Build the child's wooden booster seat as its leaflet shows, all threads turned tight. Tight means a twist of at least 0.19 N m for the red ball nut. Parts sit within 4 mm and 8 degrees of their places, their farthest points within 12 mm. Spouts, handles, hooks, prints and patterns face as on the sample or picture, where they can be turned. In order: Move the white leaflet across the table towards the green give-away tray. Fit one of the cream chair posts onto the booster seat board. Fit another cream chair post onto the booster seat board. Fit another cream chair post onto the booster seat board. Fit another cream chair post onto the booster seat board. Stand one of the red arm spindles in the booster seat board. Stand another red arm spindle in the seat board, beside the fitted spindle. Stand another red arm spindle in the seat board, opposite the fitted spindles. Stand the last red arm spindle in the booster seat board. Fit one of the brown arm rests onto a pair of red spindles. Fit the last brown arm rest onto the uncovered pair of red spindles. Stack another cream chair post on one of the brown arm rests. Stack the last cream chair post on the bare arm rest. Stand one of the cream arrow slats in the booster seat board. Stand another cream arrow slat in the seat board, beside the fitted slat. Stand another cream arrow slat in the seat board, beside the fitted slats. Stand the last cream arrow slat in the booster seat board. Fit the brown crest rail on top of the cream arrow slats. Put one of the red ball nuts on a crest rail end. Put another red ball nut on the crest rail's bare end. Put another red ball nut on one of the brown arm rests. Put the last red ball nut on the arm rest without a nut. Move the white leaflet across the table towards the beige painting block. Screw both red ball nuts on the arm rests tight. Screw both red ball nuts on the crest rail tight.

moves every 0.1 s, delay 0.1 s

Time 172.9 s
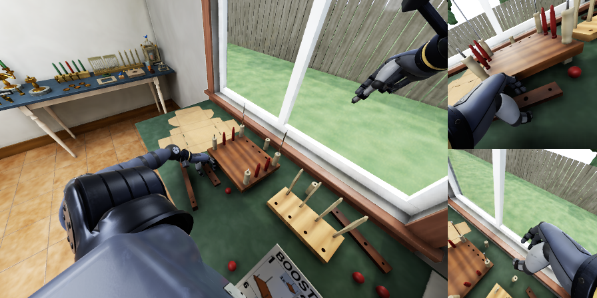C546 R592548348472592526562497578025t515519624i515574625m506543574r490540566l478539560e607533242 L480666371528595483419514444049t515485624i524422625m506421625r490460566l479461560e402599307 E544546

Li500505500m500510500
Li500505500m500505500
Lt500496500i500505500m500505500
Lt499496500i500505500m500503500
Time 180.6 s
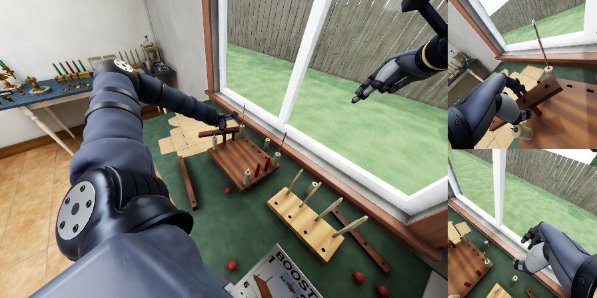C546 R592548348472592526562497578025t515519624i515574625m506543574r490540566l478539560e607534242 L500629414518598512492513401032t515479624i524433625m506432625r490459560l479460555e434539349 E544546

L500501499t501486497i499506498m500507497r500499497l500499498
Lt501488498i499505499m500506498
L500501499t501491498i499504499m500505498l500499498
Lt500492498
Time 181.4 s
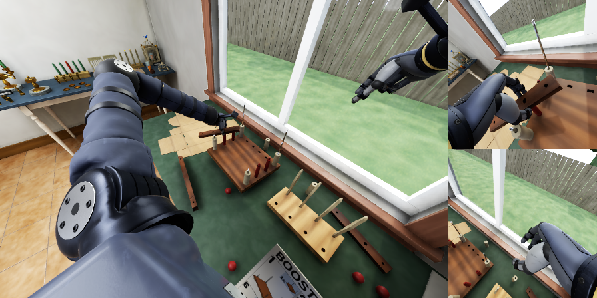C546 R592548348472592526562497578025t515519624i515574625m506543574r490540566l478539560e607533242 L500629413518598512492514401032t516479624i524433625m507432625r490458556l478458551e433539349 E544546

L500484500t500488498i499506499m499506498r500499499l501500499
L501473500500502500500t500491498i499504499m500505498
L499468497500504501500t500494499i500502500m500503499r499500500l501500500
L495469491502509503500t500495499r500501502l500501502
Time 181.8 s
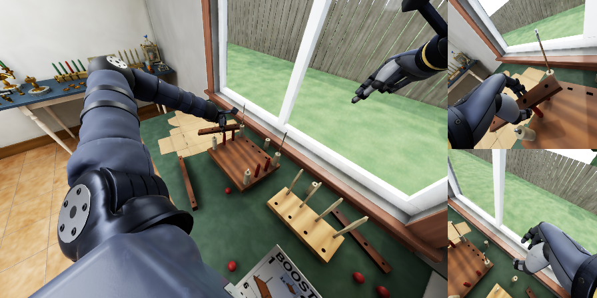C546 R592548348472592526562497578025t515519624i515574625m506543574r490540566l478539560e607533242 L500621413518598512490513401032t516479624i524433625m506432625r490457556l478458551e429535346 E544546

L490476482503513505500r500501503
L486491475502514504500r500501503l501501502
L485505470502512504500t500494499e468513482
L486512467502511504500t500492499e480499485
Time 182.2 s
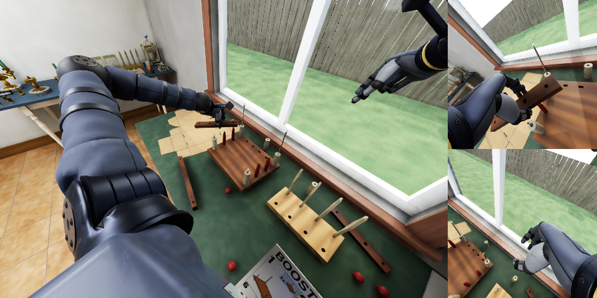C546 R592548348472592526562497578025t515519624i515574625m506543574r490540566l478539560e607534242 L495614405514598512472516405032t516480624i524433626m506432625r490458559l479459553e415538339 E544546

L486513465502512503500i499503499m500504499e489482486
L483513463502512503500r500500499e491477485
L480514460502513505500t500493499
L478516457502514505500t500494499m500503499
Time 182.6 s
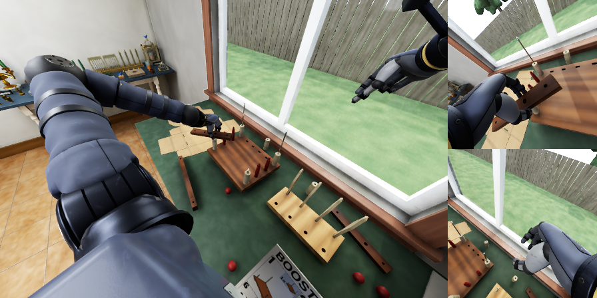C546 R592548348472592526562497578025t515519624i515574625m506543574r490540566l478539560e606533242 L489619391512598514457518412032t516479625i523433625m506432625r490459559l479459554e411532334 E544546

L478521459502515505500r500500501
L480527463502516505500t500493499m500504499
L486534472502515505500
L492540483502515505500
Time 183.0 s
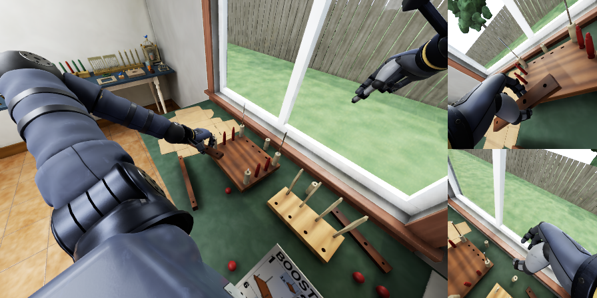C546 R592548348472592526562497578025t515519624i515574625m506543574r490540566l478539560e607533242 L480628374508598515436517425032t516480624i523433625m506432625r490459560l479459554e405530327 E544546

L496543492502514505500m500503499r500500499
L498544497502513505500
L500542499501511504500
L500539499501508502500t500492499m500504499
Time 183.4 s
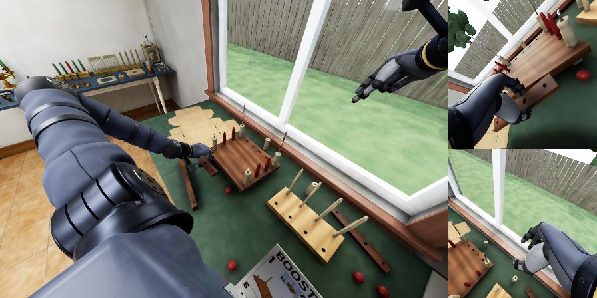C546 R592548348472592526562497578025t515519624i515574625m506543574r490540566l478539560e607533242 L477647369505598517421514441032t516480625i523433625m506432626r490459559l479459554e404544330 E544546

L500534499501504501500m500504498
L500529500r500499499l500500499
L499522500t500494499i500502500m500503499
L499515499t500495499r499500500l501500500
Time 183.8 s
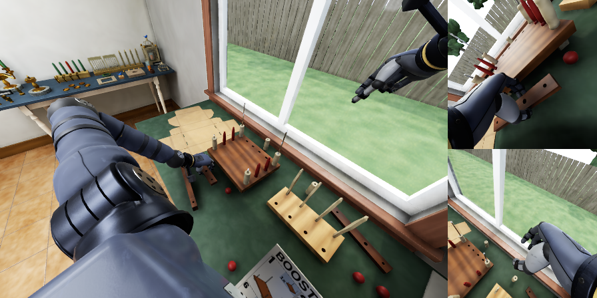C546 R592548348472592526562497578025t515519624i515574625m506543574r490540566l478539560e607533242 L478662369504598518416513447032t516479625i523433625m507432625r490458559l479459553e406556333 E544546

L500507499t500498500i500501500m500501500r500500501l500500501
L500502500t500501500i500500499m500500499
Lt500502500i500498499m500499499
Lt501504500i500497500m500497500
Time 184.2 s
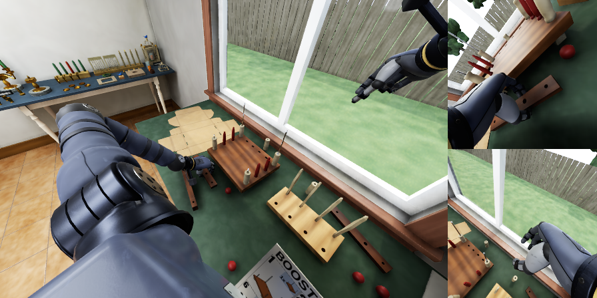C546 R592548348472592526562497578025t515519624i515574625m506543574r490540566l478539560e607533242 L477666369504598518416513447033t515479624i524432626m507431626r490458559l478460554e407559334 E544546

L500502500t501505500i500496500m500496500
Lt500509500i500491500m500491500r500501501l500500501
Lt500510500m500493500r500502503l500500502
Lt500511501i500495500r500501504l500500503
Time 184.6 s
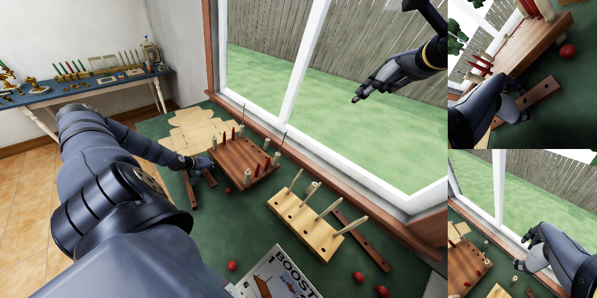C546 R592548348472592526562497578025t515519624i515574625m506543574r490540566l478539560e607533242 L477666369504598518416513447039t515480624i524427625m507426625r490458560l478459554e407559334 E544546

Lt500510501r500501505l500500502
Lt500510501r500500502l500500502
Lr500500502
Lt501509500l501501503
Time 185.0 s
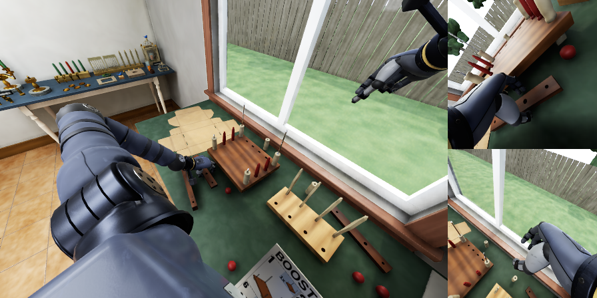C546 R592548348472592526562497578025t515519624i515574625m506543574r490540566l478539560e607533242 L477666369504598518416513447050t514486624i524422625m507422625r490460565l479460559e407559334 E544546

hold
Lr500500501l500501501
Ll500501500
L499496498
L499486497t501504500i500502500m500502500
L500471497t500488500i500510500m500510500
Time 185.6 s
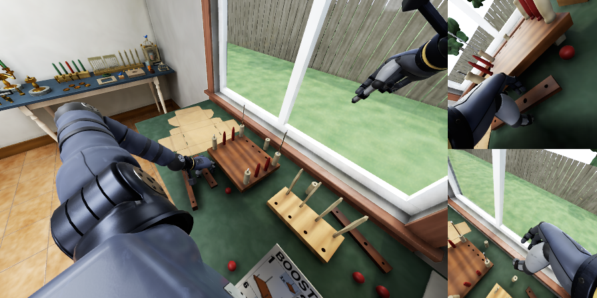C546 R592548348472592526562497578025t515519624i515574625m506543574r490540566l478539560e607533242 L477664368504598517416512447056t515492624i524422625m507422625r490460566l479461559e407559333 E544546

L500460496501498499500i500511500m500511500
L507457500500495498500t500487500i500505500m500505500
L518460507500493498500t500499500m500501500
L530468515500492498500t500496499i500503499m500503499r500500499
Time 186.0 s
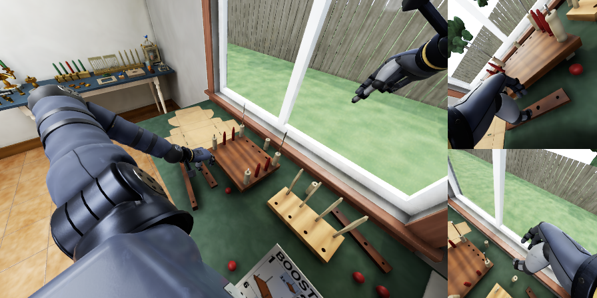C546 R592548348472592526562497578025t515519624i515574625m506543574r490540566l478539560e607533242 L479648368505598518419514443034t515479624i524431625m507431625r490460566l479461559e404547331 E544546

L539477521500492497500t500497500i500502500m500502500r499500500
L542481523499491497500t500496500
L540481526500491497500t500496501r500500501
L536480530500491497500t500497500i500501500m500502500r501500500
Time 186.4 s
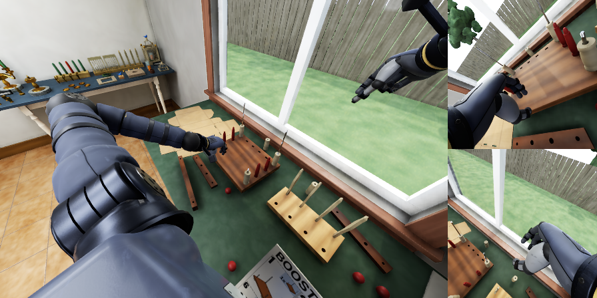C546 R592548348472592526562497578025t515519624i515574625m506543574r490540566l478539560e607533242 L496637377506598518428517433029t515477624i524432625m507432625r490460566l479461559e407553333 E544546

L532480534500491497500t500499500i500501500m499500500
L525480539500492497500t500499500
L517480544500491497500m500499500r499500500
L511481547501491497500i500499500
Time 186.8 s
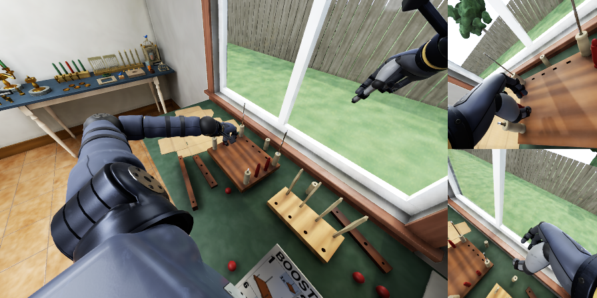C546 R592548348472592526562497578025t515519624i515574625m506543574r490540566l478539560e607533242 L510627396508598519440520422026t516474624i524433625m506433625r491460566l479461559e416572339 E544546

L507482547501492497500
L504487546500491497500
L503495543500490497500
L503511530501492498500
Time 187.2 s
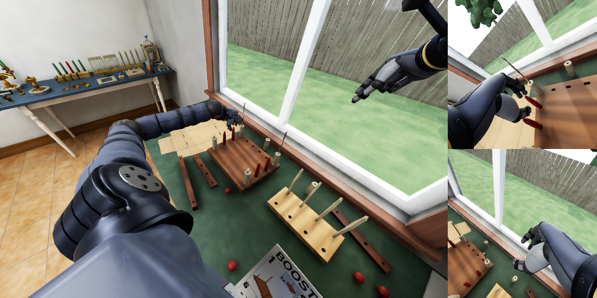C546 R592548348472592526562497578025t515519624i515574625m506543574r490540566l478539560e607533242 L512622416510598519452521415027t516474625i524432625m506433625r490460566l478461559e427580343 E544546

L502528514501494498500
L501534505
L501531503
L502525504
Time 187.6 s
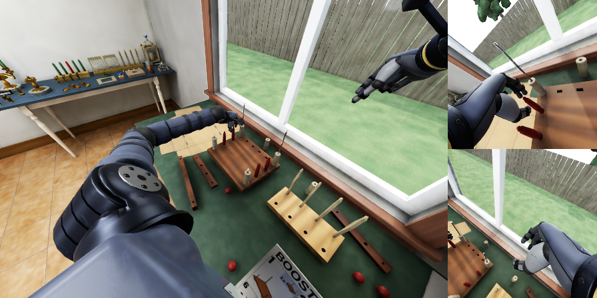C546 R592548348472592526562497578025t515519624i515574625m506543574r490540566l478539560e607533242 L513633420510597520457523413027t516474625i524432625m506433625r490460566l478461559e431585343 E544546

L502520504
L501513502
hold
hold
